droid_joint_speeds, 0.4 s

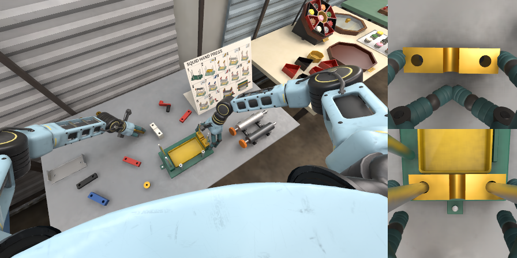R joints 74 39 -120 89 101 -40 19, 408 -140 67, -12 33 -94, 94 35 0, 102, tips 18 -58 131, 19 60 131, -19 57 131, -19 -57 131. L joints 68 34 -119 65 -97 27 -77, 546 227 23, 29 -15 -95, -49 -87 0, 83, tips 19 48 131, 19 -51 131, -19 -5 124, -19 5 124. Torso joints 911. Base. Camera 119 -13 742, 46 -10 -88, -21 -98 0

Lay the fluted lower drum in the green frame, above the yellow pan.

[0.30, 0.33, 0.03, 0.31, 0.02, -0.25, -0.02, 0.15, 0.000, 0.009, 0.003, 0.000, -0.009, 0.003, 0.000, -0.011, 0.003, 0.000, 0.009, 0.004, 0.09, 0.07, -0.01, 0.14, -0.06, 0.05, 0.08, 0.39, 0.000, 0.000, 0.000, 0.000, 0.000, 0.000, 0.000, 0.000, 0.000, 0.000, 0.000, 0.000, 0.000, 0.000, 0.000, 0.000]
